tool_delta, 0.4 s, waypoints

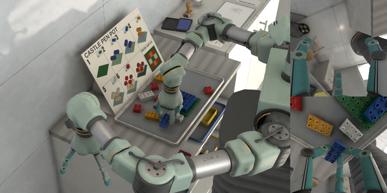R 89 1312 1390, -3 100 1, 92 3 -38, 28, tips 0 -30 147, 14 13 144, -12 12 143. L -170 1113 970, 0 100 0, 31 0 95, 142, tips 0 82 147, 71 -41 147, -71 -41 147. Base. Camera 2171, 0 65 76, 100 0 0

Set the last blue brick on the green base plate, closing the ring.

R554491490502504588485t500514496i497491497m502492498 L500501500 B500500500
